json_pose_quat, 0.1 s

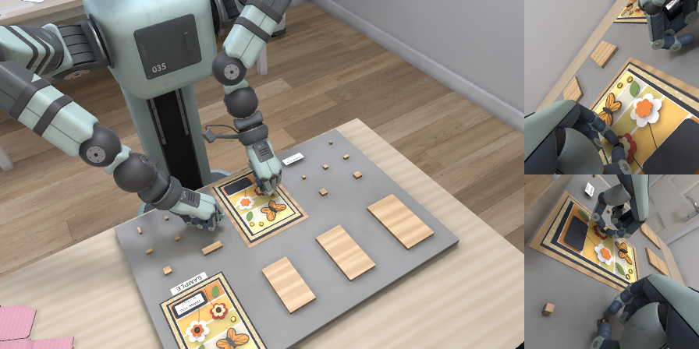R 488 -113 826, 0 0 -100, 50 86 -1, 6, tips 14 26 90, 15 53 92, 5 36 62, -8 34 55. L 474 37 827, -1 0 -100, -100 0 1, 0, tips 14 -28 91, 16 -45 92, 6 -37 58, -8 -35 51. Base. Camera 1006 -243 1516, -61 32 -73, 51 86 -5
{"right": {"position": [0.488, -0.113, 0.826], "rotation": [0.001, -0.260, -0.966, 0.003], "gripper": 0.006, "thumb": [0.014, 0.026, 0.090], "index": [0.015, 0.053, 0.092], "middle": [0.005, 0.036, 0.062], "ring": [-0.008, 0.034, 0.055]}, "left": {"position": [0.474, 0.037, 0.827], "rotation": [0.003, 0.706, -0.708, -0.001], "gripper": 0.000, "thumb": [0.014, -0.028, 0.091], "index": [0.016, -0.045, 0.092], "middle": [0.006, -0.037, 0.058], "ring": [-0.008, -0.035, 0.051]}, "base": [0.000, 0.000, 0.000]}

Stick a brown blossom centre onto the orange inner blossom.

{"right": {"position": [0.488, -0.113, 0.824], "rotation": [0.001, -0.260, -0.965, 0.002], "gripper": 0.001, "thumb": [0.015, 0.029, 0.090], "index": [0.015, 0.048, 0.092]}, "left": {"position": [0.474, 0.037, 0.825], "thumb": [0.015, -0.030, 0.090], "index": [0.016, -0.042, 0.090], "middle": [0.006, -0.036, 0.059]}}
